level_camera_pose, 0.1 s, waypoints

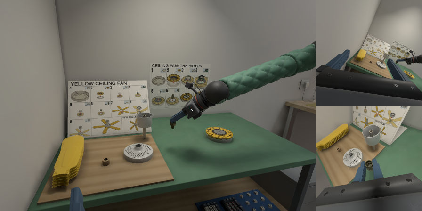R 74 267 696, -73 63 27, 35 0 94, 20. L -160 202 166, -37 -8 93, 92 -20 35, 110. Base. Camera 416, 1 29 96, 100 -3 0
R518567424427563527535500594020 L460551291463492593592480535110 B500500500

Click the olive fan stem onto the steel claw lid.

R531567430427563527536501593007 L460551292462493592591481536110
